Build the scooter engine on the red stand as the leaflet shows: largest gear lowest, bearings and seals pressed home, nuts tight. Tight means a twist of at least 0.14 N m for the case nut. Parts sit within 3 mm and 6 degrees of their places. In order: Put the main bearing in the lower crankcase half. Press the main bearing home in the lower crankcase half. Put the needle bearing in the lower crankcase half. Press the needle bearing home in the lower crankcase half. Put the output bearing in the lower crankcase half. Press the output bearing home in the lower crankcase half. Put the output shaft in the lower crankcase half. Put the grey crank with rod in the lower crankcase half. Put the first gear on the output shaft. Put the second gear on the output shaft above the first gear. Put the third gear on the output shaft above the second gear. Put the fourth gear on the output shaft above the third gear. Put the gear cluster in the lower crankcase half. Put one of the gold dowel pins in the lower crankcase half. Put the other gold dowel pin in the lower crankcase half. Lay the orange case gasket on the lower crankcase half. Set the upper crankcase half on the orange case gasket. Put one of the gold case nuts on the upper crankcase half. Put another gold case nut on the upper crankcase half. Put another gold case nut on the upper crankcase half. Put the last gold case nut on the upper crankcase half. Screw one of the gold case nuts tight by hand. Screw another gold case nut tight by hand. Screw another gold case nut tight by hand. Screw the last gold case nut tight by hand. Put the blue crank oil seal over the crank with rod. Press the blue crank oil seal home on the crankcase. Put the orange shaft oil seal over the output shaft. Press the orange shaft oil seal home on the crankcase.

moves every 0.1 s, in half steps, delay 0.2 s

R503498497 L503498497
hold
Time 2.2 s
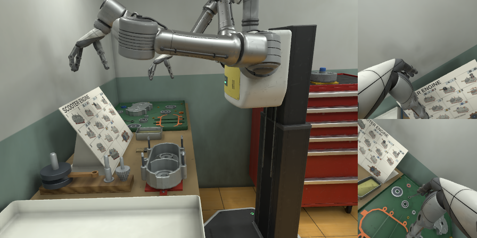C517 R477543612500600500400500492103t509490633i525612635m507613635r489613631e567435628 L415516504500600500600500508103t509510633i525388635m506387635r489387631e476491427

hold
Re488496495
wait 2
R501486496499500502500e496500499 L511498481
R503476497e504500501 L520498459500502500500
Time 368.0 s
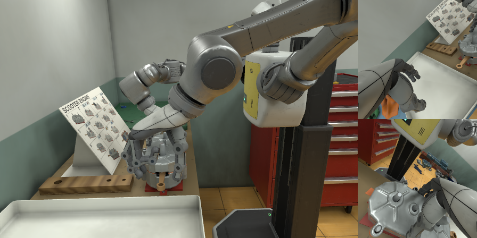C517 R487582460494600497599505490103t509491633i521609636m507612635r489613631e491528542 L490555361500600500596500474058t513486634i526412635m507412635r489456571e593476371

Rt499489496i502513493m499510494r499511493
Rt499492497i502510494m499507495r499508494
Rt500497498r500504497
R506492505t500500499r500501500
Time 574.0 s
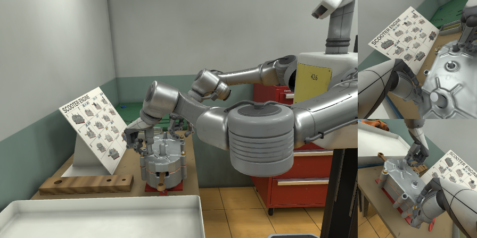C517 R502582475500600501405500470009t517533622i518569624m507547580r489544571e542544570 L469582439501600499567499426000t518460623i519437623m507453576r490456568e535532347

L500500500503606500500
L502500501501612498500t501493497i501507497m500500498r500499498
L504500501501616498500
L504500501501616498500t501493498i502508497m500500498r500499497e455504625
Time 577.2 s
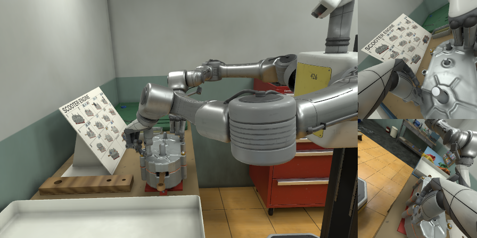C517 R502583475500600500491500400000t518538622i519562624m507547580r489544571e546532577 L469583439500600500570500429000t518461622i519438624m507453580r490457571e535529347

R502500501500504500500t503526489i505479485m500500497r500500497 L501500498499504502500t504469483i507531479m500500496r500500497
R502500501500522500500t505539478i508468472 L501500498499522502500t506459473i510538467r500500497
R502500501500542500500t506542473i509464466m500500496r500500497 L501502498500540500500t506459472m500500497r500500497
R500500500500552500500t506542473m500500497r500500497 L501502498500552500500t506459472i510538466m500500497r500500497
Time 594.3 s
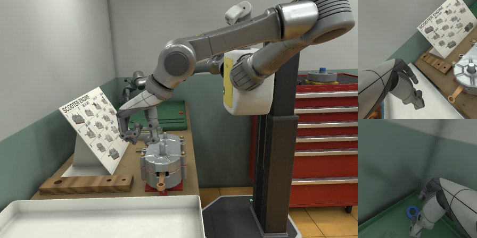C517 R397598708467593482451500587033t514517624i516585626m507547580r489544571e515540683 L476555396500600500597500474009t517468622i518431623m507453580r490456571e584484401

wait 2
R500510497 Le498516499
R497522497501500498500
R495532496
R496528499
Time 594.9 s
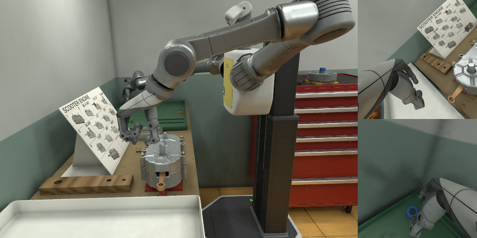C517 R397600708467593482451500587033t514517624i516585626m507547580r489544571e514542682 L476555396500600500597500474009t517468622i518431623m507453580r490456571e584486401

R500530500
R500524500
R501518498
R503510500
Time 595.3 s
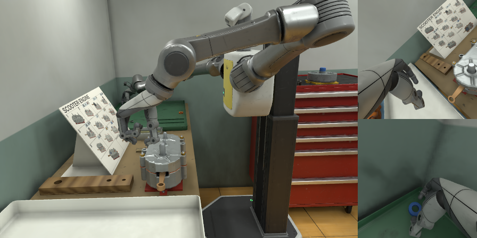C517 R396606708468593482451500587033t514517624i516585626m507547580r489544571e512546680 L476555396500600500597500474009t517468622i518431623m507453580r490456571e584486401

R503504500
hold
hold
Rt501503499i500497498
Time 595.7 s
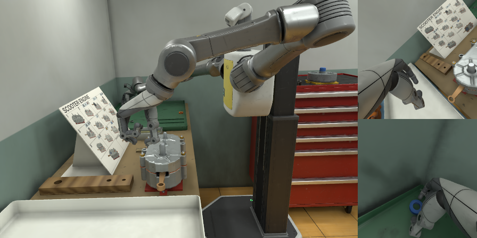C517 R396608707468593482451500587032t514517624i516585626m507547580r489544571e512547680 L476555396500600500597500474009t517468622i518431623m507453580r490456571e584486401

Rt501504499i500495498
Rt501504499
Rt501503500i501496500
Ri501495500
Rt500502500i500495500
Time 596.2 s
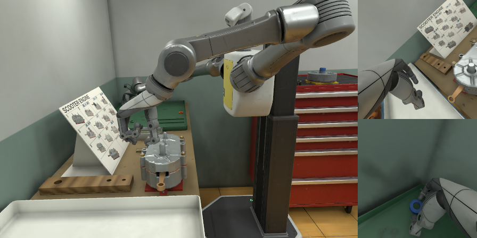C517 R396609707468593482451500587026t515521622i517580624m507547580r489544571e512547680 L476555396500600500597500474009t517468622i518431623m507453580r490456571e584486401

Ri500495500
Rt501504500i501495500
Rt500501500i500499500
Rt500504499i500497498m500500498r500500499
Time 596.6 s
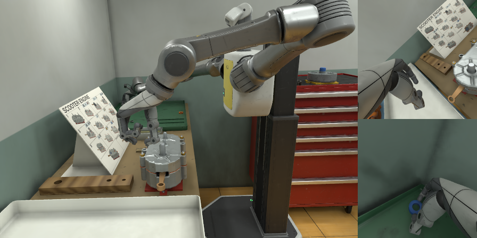C517 R396609707468593482451500587022t515522622i517574624m507547580r489544571e512547680 L476555396500600500597500474009t517468622i518431623m507453580r490456571e584486401

Rt500505499i500496498m500500496r500500497
Rt500503500i500498499
Rt500504500i500497500m500500497r500500497
Rm500500497r500501497
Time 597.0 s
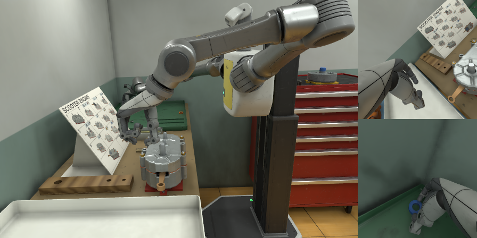C517 R396609707468593482451500587021t515523622i517574623m507547577r489544568e512547680 L476555396500600500597500474009t517468622i518431623m507453580r490456571e584486401

hold
hold
R502500501
hold
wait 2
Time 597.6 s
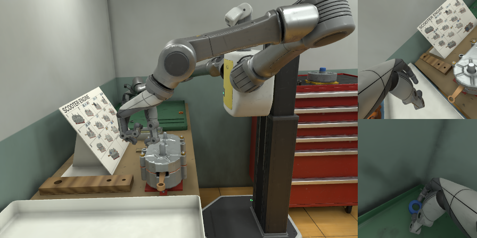C517 R396609708468593482451500587021t515523622i517574624m507547574r489545566e512547680 L476555396500600500597500474009t517468622i518431623m507453580r490456571e584486401

R503486500
R503472500i501496498m500500499
R503460503t500503499
R504456501t500503499
R503460500499500502500i500497499
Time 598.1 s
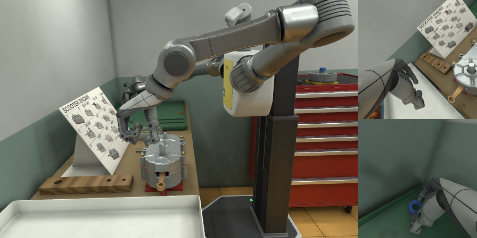C517 R396605708468593482451500587021t515523622i517574624m507547573r489545566e513546680 L476555396500600500597500474009t517468622i518431623m507453580r490456571e584486401

R501468498
R500480500
hold
hold
